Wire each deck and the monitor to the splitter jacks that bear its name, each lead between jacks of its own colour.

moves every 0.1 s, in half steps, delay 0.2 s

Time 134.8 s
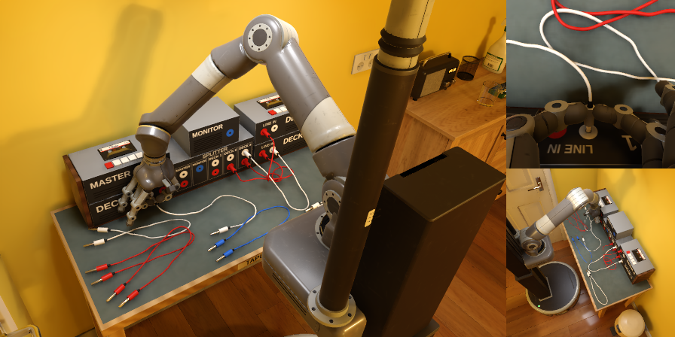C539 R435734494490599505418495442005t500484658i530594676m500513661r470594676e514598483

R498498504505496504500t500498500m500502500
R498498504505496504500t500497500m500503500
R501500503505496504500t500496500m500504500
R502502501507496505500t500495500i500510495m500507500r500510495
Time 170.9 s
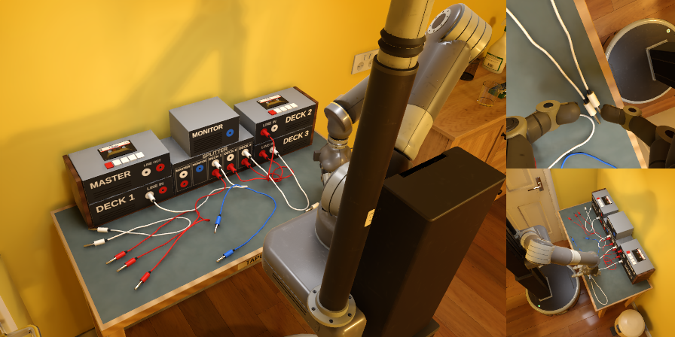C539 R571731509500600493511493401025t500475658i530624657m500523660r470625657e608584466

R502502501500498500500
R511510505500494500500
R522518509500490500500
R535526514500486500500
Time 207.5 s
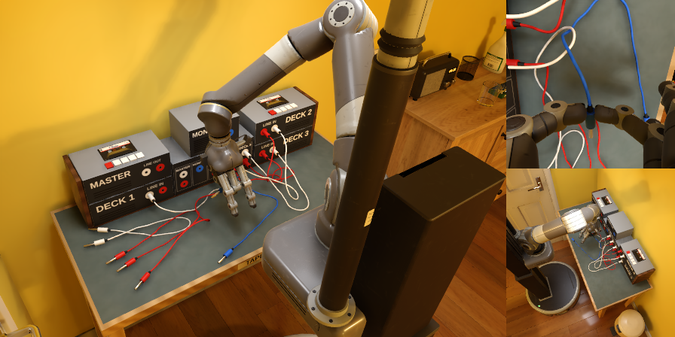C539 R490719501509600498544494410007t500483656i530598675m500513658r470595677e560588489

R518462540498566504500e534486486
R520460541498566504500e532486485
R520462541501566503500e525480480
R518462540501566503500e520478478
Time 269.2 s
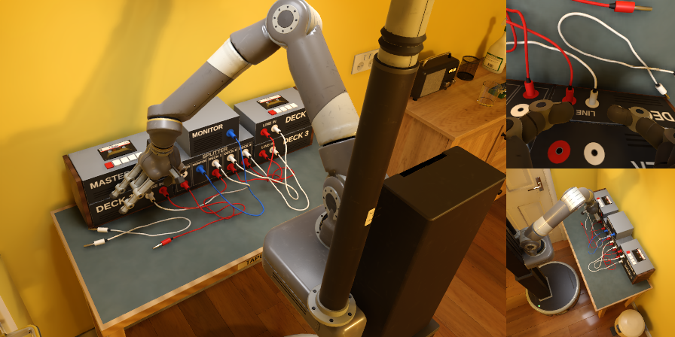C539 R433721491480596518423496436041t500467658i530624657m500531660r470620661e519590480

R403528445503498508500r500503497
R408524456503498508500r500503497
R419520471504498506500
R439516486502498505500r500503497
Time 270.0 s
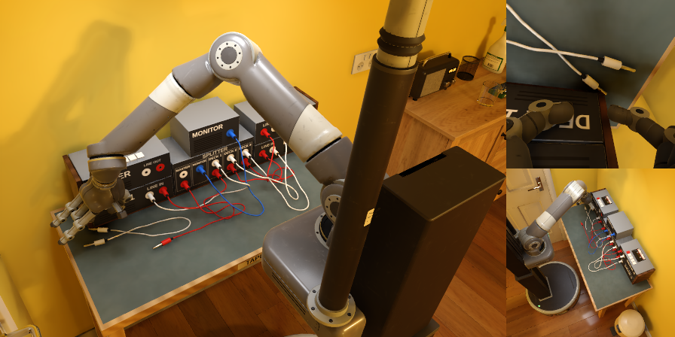C539 R399730476473594521425493434041t500467658i530624657m500531660r470618663e495605472

hold
hold
hold
R511496489500508496500t500506500m500492500
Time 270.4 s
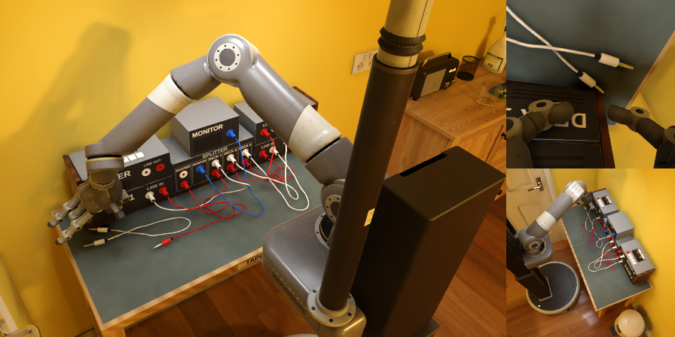C539 R398731476473594521425493434041t500467658i530624657m500531660r470619662e495605472

R522492479498520488500m500489500
R532486470493532480500m500494500e487498484
R540484465489542474500t500503500m500495500e485504485
R552482458484552470500t500502500
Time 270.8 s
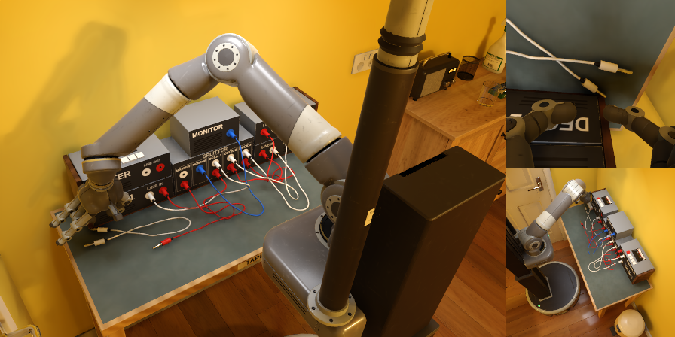C539 R403729472484596522416498446028t500472658i530624657m500523660r470619662e493604469

R558480454479560468500t500503500
R558478453474564468500t500504499
R559480457471566471500t500500499m500498499
R552482467471562475500t500502498i500497503m500495498r500504497
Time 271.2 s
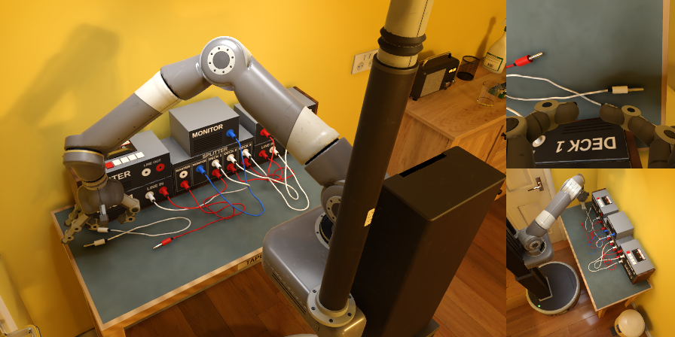C539 R416725462513599508402514485024t500474658i530624657m500521660r470619662e491605467

R545484475472556480500t500500499i500501500m500499500r500506495e523516538
R534488481477544488500t500503499i500497502m500497499r500504497e525514538
R523490490483530493500t500502501i500501499m500502501r500503497
R513494495489516495500i500502498m500502501
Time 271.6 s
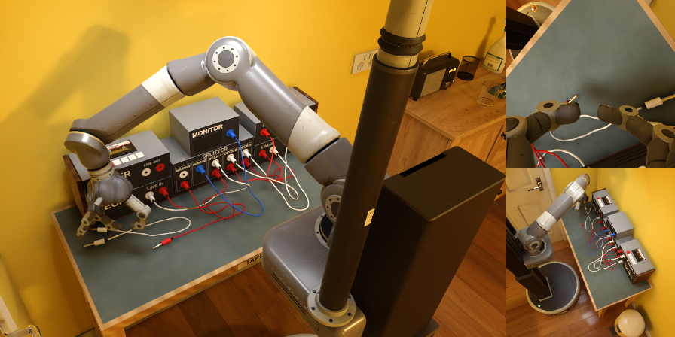C539 R426721455524595481406528521020t500476657i530624658m500518659r470623658e495607474

Ri500503497
Ri500505496
hold
R500502500
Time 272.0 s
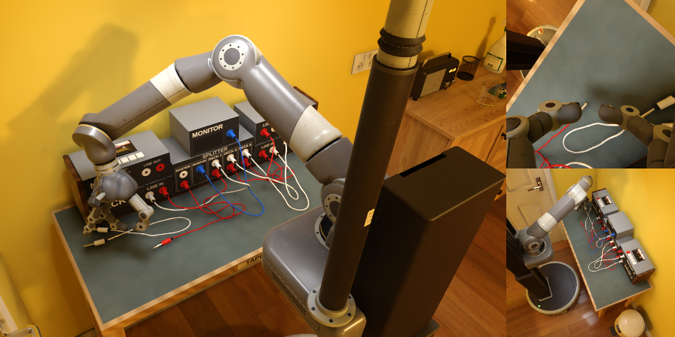C539 R427720454524594475409531527020t500477658i530621660m500520660r470624657e497608476

R500516500i500503497
R500530500
R500544500
R501548498i500503497
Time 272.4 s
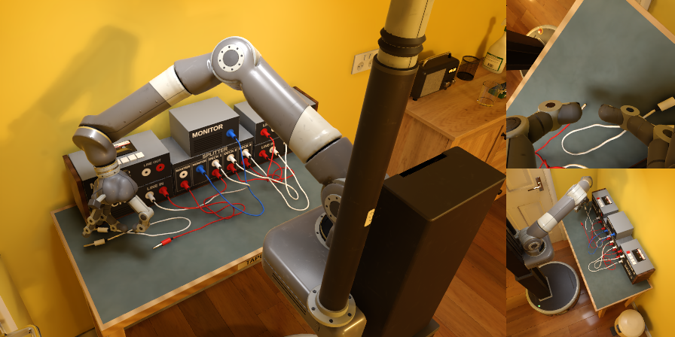C539 R427724454524594475409531526020t500477658i530623659m500520660r470624657e496610476

R501542498
R500530500
R502522501
R502516501
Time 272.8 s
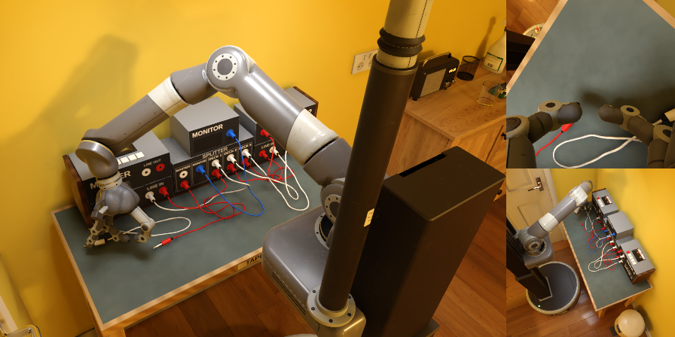C539 R427733454525594475409531526020t500477658i530622659m500520660r470624657e493615477

R504508495
R506502490
R509498482
R512498475e504492502
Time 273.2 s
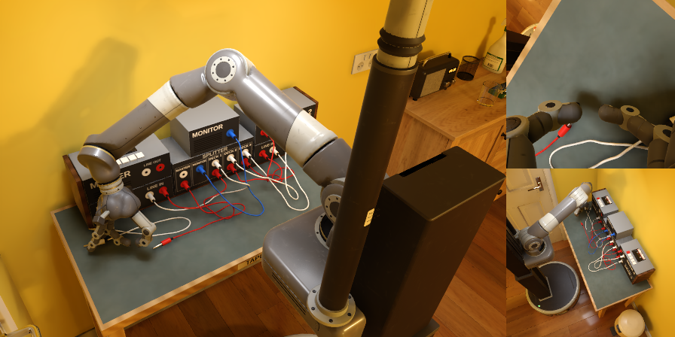C539 R428735453524594475409531526020t500477658i530622659m500520660r470625657e493616477

R519500464e504490500
R522498462e505486498
R522490462e506482496
R518480466e509478495
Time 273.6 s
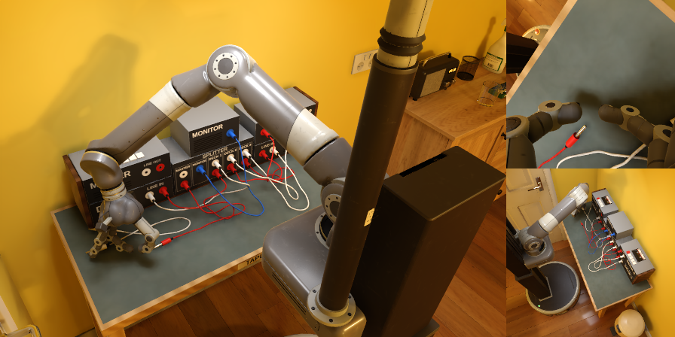C539 R431735447524594475409531527020t500477658i530622659m500520660r470625657e494614477

R514468477e511472494
R509460489e511472494
R504472495e508484497
Re500498500
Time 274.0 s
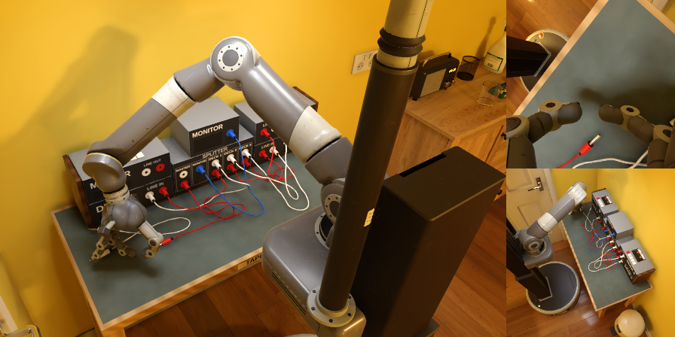C539 R435729440524594475408530527020t500477658i530622659m500520660r470625657e497607475

R500500500501500498500
hold
R500500500500498500500
R494498504501486503500
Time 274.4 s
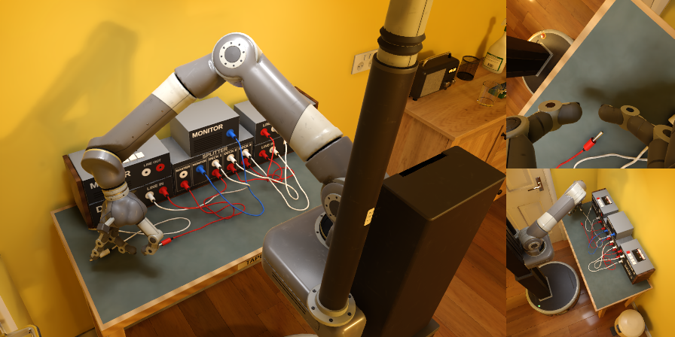C539 R435728440525594475409531527020t500477658i530622659m500520660r470625657e497606475

R487496505503472503500
R479496509504456506500
R476500512504442510500
R470502516505430513500e482506482
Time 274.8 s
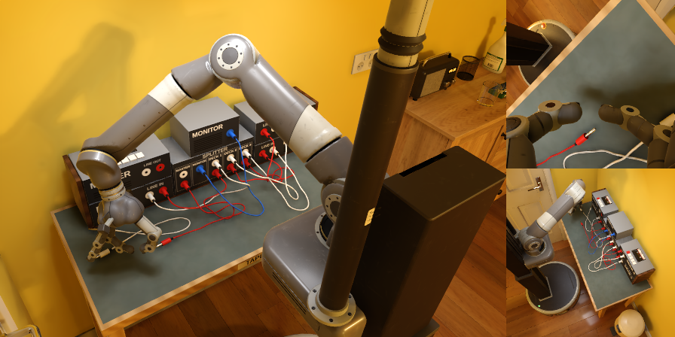C539 R432727441526595482404528508020t500477658i530622659m500520660r470625657e494606472

R469504518505420515500
R466506519500418515500
R466504519500418515500
R468504521498418514500
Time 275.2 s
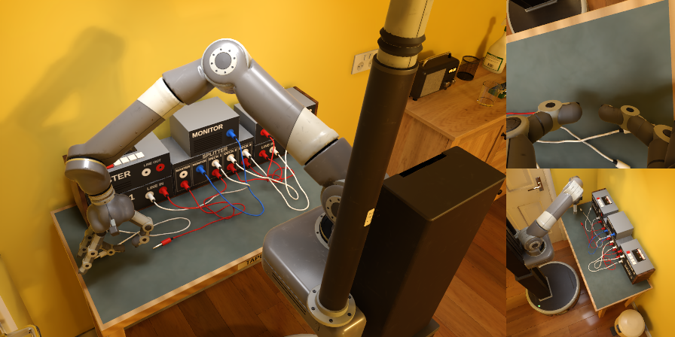C539 R425728446521598498414518453020t500477658i530622659m500520660r470625657e491607469

R466504519494418515500
R466504521492418514500e512514524
R467504523490418513500
R467506523489420511500
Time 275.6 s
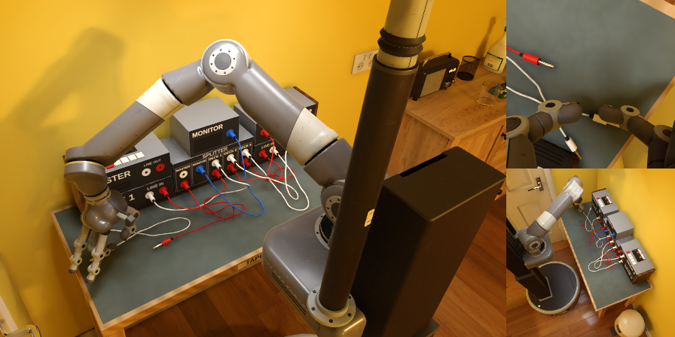C539 R417729450509599504458508410020t500477658i530622659m500520660r470625657e492609471

R467506523488422508500
R470504520487430505500
R473504517490440504500
R479502513492454503500
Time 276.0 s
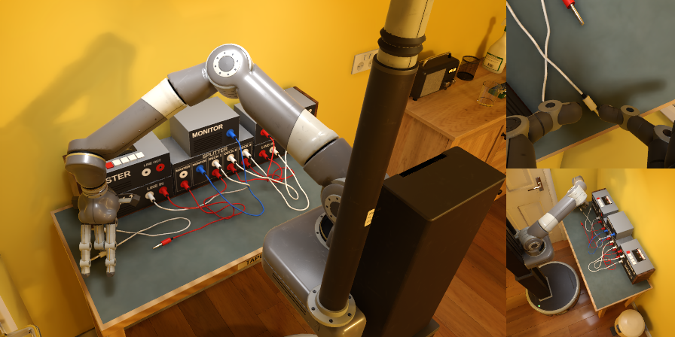C539 R410730455503600497515497401020t500477658i530622659m500520660r470625657e493615476

R485502509495468502500e498524510
R493500506497484501500
hold
hold
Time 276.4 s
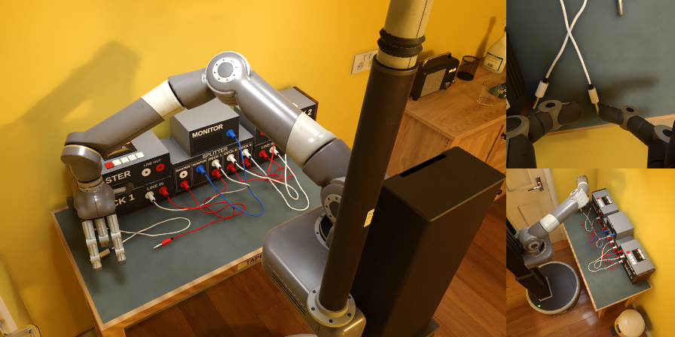C539 R407731457503600494540493409020t500477658i530622659m500520660r470625657e493620478

hold
R501510498500492500500
R502520496500482500500
R503528493500476500500
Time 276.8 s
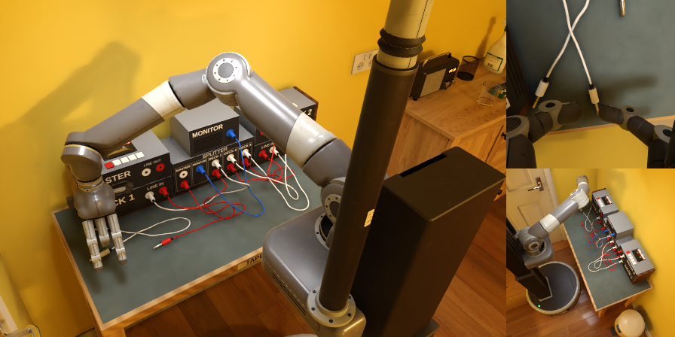C539 R407731457503600494543493410020t500477658i530622659m500520660r470625657e493620478

R506532492500474500500
R505536493500474500500
R504536495500478500500
R503534497500488500500
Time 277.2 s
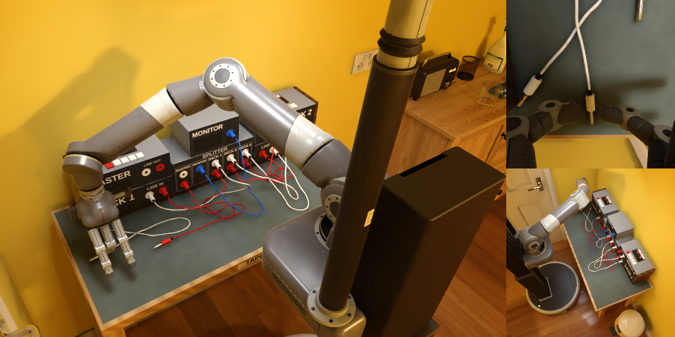C539 R408738455504600494559493420020t500477658i530622659m500520660r470625657e491624478

R501530498500496500500
R500522500
R500516500
hold
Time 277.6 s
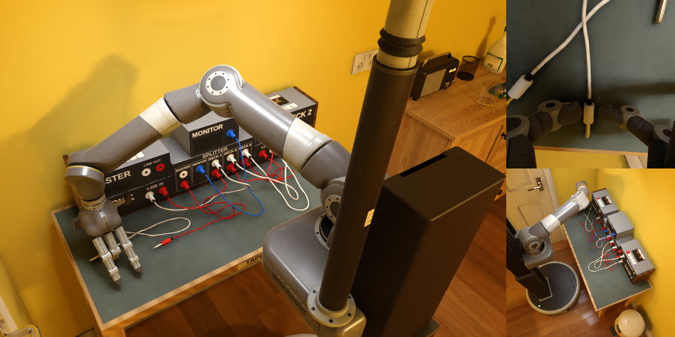C539 R408745455505600494564493424020t500477658i530622659m500520660r470625657e489628478

hold
hold
Rt500504500i500503498m500496500
Rt500505500m500495500
Rm500495500
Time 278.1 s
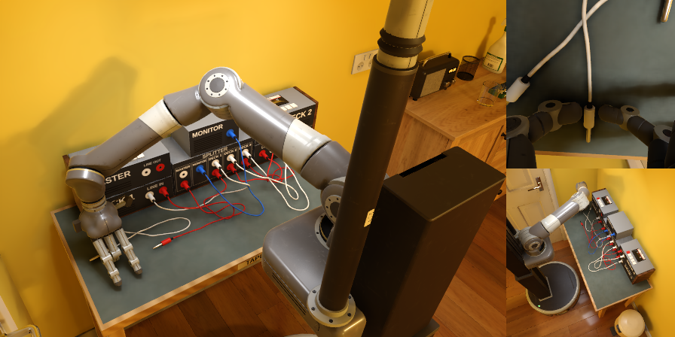C539 R408746455504600494564493423019t500478658i530623659m500520660r470625657e489629478

Rt500504500m500495500
Rt500503500m500495500
Rt500499500m500499500
Rt500505496i500497503m500490494r500497503
Rt500512492i500493506m500480486r500493506
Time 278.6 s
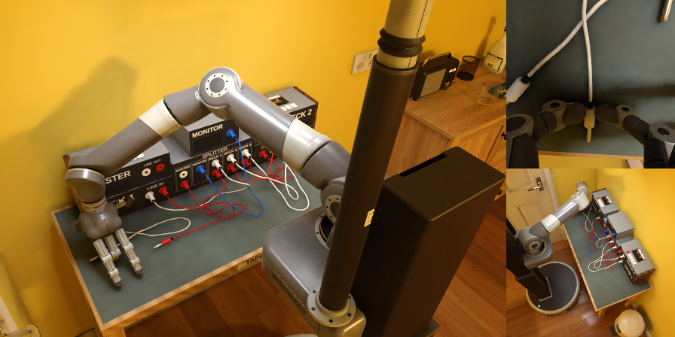C539 R408746455504600494564493423009t500482658i530624657m500514661r470625657e489629478

Rt500517489i500493506m500474481r500493506
R502496501i500492506m500476483r500492506
R502492501t500517490i500492506m500474483r500492506
R500482500t500516491i500492506r500492506
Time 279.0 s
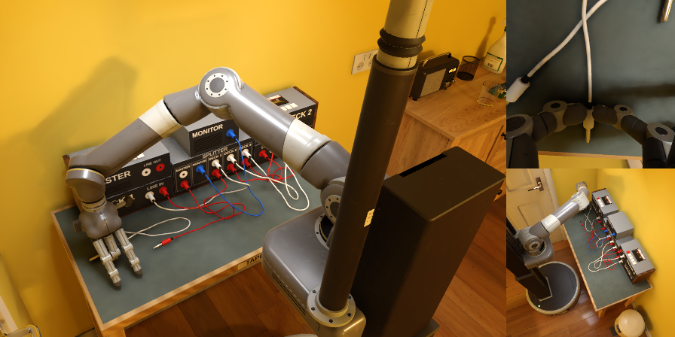C539 R408746455504600494564493423005t500484656i530619662m500512658r470619662e489628478

R502474501i500492505r500492505
R508462506500506500500i500492505r500492505
R516456513500512500500i500492505r500492505e524470514
R529458525502524501500i500492505r500492505e536466523
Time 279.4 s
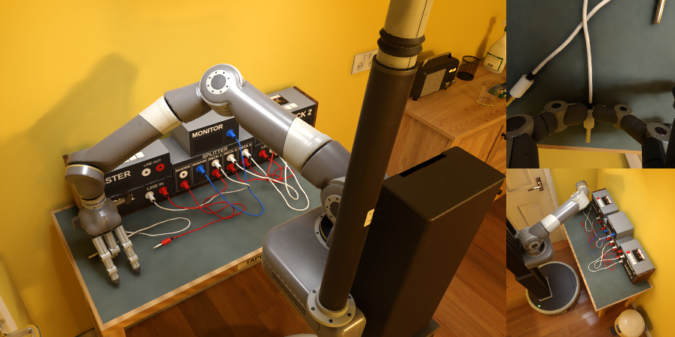C539 R408742455504600494563493423005t500484657i530609669m500512659r470609669e491624478

R543466533502536501500i500492504r500492504
R554474542500544500500
R560478548500548500500
R561480551502550501500i500496502r500496502
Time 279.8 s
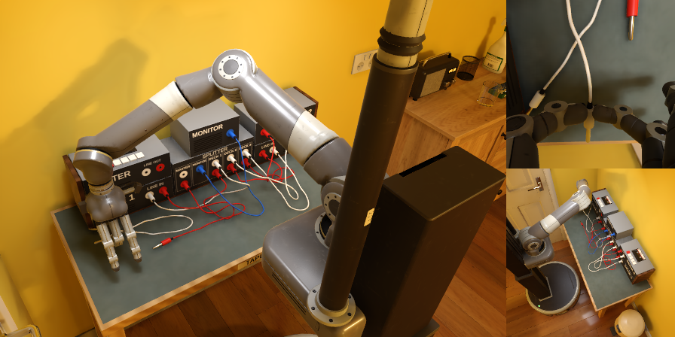C539 R416733461502600495545495411005t500484657i530599674m500512659r470600674e501615484

R562480549503552499500
R562482549501552498500e559466520
R562484549501552498500e560470518
R562484549503550499500e556468512
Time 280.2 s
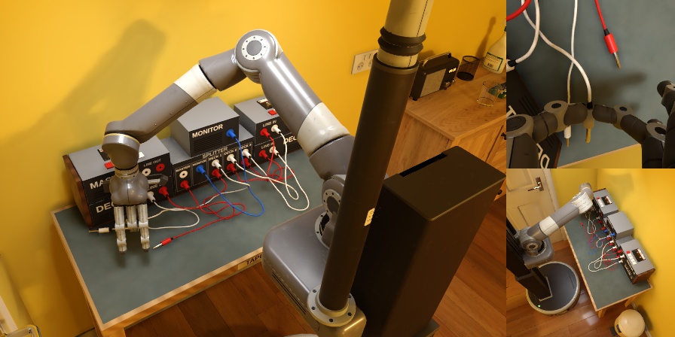C539 R428729471500600496512496401005t500484657i530596676m500512660r470596676e511608488

R562484549503550499500
R562486549501552498500
R562486549501552498500
R562486549501550498500
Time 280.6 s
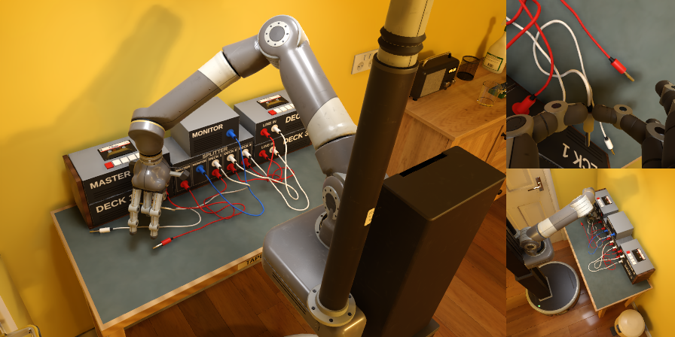C539 R443725483498600498468497405004t500484657i530595677m500512660r470595677e527599491

R560486548503550499500
R559486550502552496500
R558488549502550496500e540482497
R543502543501538498500
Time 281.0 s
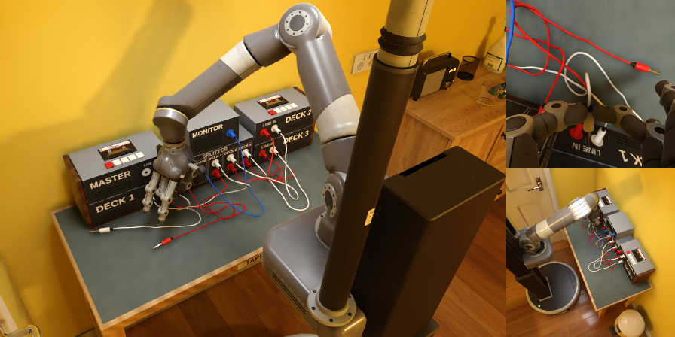C539 R457722494498600500433499426005t500484657i530595677m500512660r470595677e537592489

R522516535501524498500
R505522526501512498500
R496520516
Rt500515491i500499500m500475482r500499500
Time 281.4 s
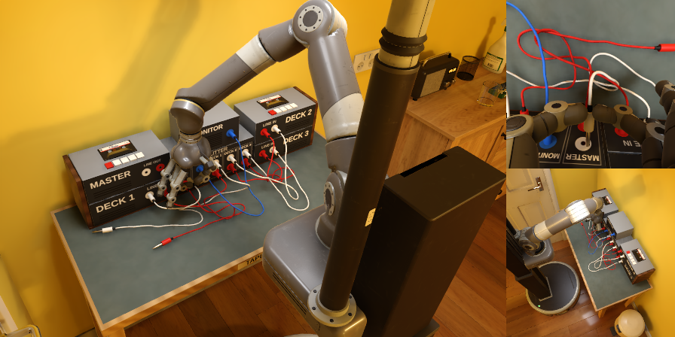C539 R464723503500600500416500445005t500484657i530595677m500512660r470595677e540593491

R499502502t500512493i500497501m500480486r500497501
Rt500508495i500495502m500485490r500496502
Rt500506497i500497501m500487493r500497501
Ri500500499m500487492r500499500
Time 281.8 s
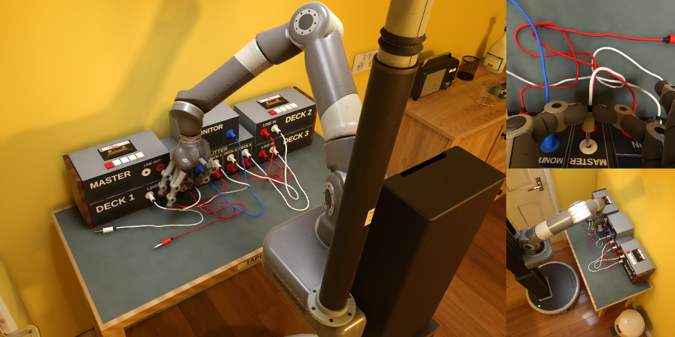C539 R464725505500600500416500446005t500484657i530593677m500512660r470593677e540594492

R498502504496500498500i500502499r500502499
R496506505493500495500
R493506506493500495500
R493500508498500499500t500507496i500502500r500502499
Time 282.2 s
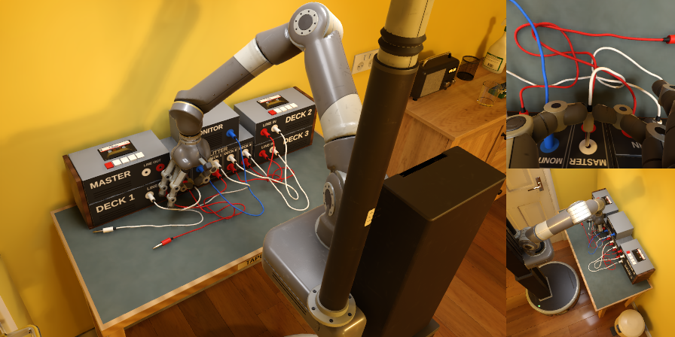C539 R464726505501600498416500446005t500484657i530592677m500512660r470592678e539596493

R494500508504500502500
R496500509508500506500
R497500507510500506500
R497500507510500506500
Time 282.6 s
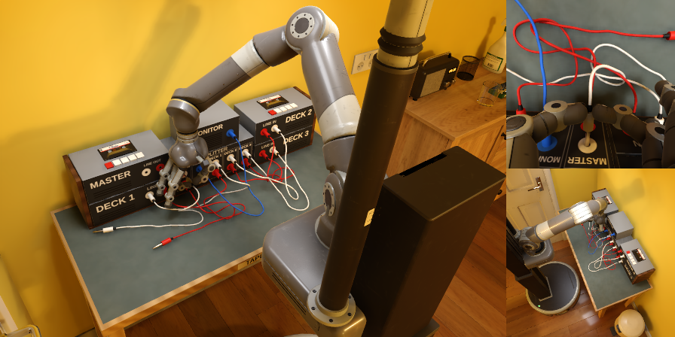C539 R462726507502600498416500446005t500484657i530594677m500512660r470594677e538597493

R495500507507500505500
R495498507
R494498508
R494500508t500509495i500500499m500485490
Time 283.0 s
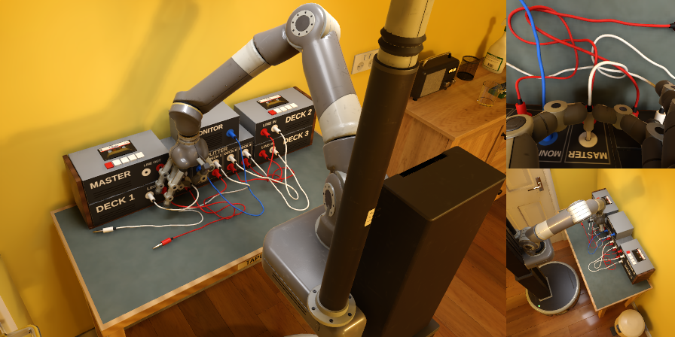C539 R461726508498600504416500446005t500484657i530595677m500512660r470594676e538595492

R495500507t500511494m500482488
Rt500512493m500479486
Rt500514492m500477484
Rt500516490m500475481
